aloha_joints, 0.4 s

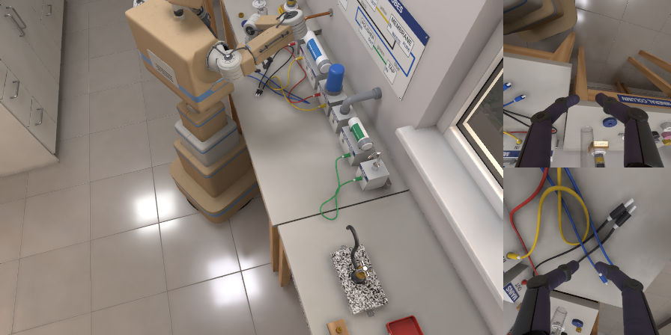R joints 102 14 -110 127 -69 -20 45, 336 -115 100, 28 12 -95, -88 43 -20, 24, tips 0 -21 146, 0 20 147. L joints 125 28 -138 145 -51 -23 88, 317 244 125, 31 -4 -95, 25 97 4, 24, tips 0 21 146, 0 -19 146. Torso joints 499. Base. Camera -566 -1097 1328, 32 42 -85, 73 -69 -6
[2.178, 0.483, -2.405, 2.523, -0.884, -0.402, 1.532, 0.19, 0.000, 0.021, 0.146, 0.000, -0.019, 0.146, 1.774, 0.249, -1.921, 2.212, -1.208, -0.346, 0.786, 0.19, 0.000, -0.021, 0.146, 0.000, 0.020, 0.147, 0.499, 0.000, 0.000, 0.000]

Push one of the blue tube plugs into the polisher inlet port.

[2.178, 0.485, -2.405, 2.523, -0.884, -0.403, 1.531, 0.19, 0.000, 0.021, 0.146, 0.000, -0.020, 0.146, 1.688, -0.008, -1.906, 1.844, -1.142, -0.095, 0.211, 0.19, 0.000, -0.021, 0.146, 0.000, 0.020, 0.147, 0.499, 0.000, 0.000, 0.000]
